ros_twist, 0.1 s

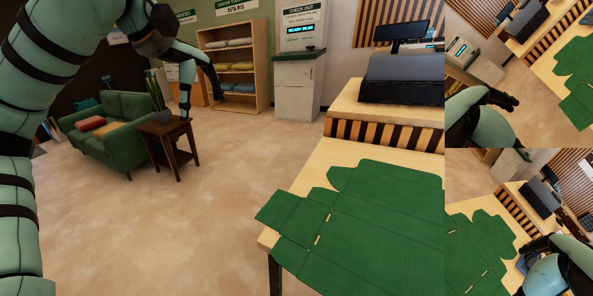R 457 -99 1148, 1 -1 -100, 100 0 1, 81, tips 13 -10 103, 18 89 104, 3 90 105. L 464 293 1177, 1 -1 -100, -100 0 -1, 81, tips 13 10 103, 18 -89 104, 3 -90 105. Base. Head 36 18. Camera 207 55 1284, 67 55 -50, 56 -81 -15

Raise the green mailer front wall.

right_twist: {linear: {x: 0.011, y: -0.008, z: 0.015}, angular: {x: 0.06, y: 0.06, z: -0.01}}
right_gripper: {position: 0.081}
right_thumb: {thumb_x: 0.000, thumb_y: 0.000, thumb_z: 0.000}
right_index: {index_x: 0.000, index_y: 0.000, index_z: 0.000}
right_middle: {middle_x: 0.000, middle_y: 0.000, middle_z: 0.000}
left_twist: {linear: {x: 0.009, y: 0.005, z: 0.015}, angular: {x: 0.00, y: 0.00, z: 0.00}}
left_gripper: {position: 0.081}
left_thumb: {thumb_x: 0.000, thumb_y: 0.000, thumb_z: 0.000}
left_index: {index_x: 0.000, index_y: 0.000, index_z: 0.000}
left_middle: {middle_x: 0.000, middle_y: 0.000, middle_z: 0.000}
cmd_vel: {linear: {x: 0.000, y: 0.000}, angular: {z: 0.00}}
head: {pan: 0.00, tilt: 0.00}
